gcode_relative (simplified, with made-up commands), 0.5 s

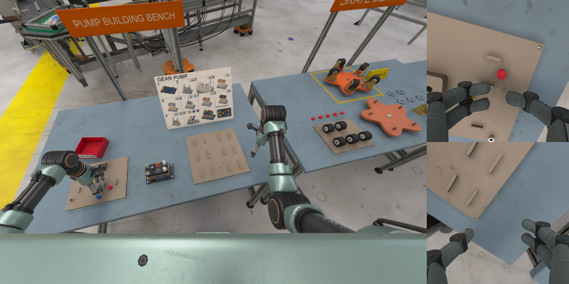R 523 -213 121, 0 0 -100, 81 -59 0, 69, tips 0 -44 146, 12 43 147, -12 43 146. L 371 518 57, 0 0 -100, -91 -42 0, 19, tips 0 19 129, 12 -18 131, -12 -18 131. Base. Head 0 56. Camera 124 1 777, 55 0 -83, 0 -100 0

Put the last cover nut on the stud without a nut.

T2 G91 G1 X-47.1 Y111.9 Z-25.6 A0.0 B0.1 C22.1 S19.7
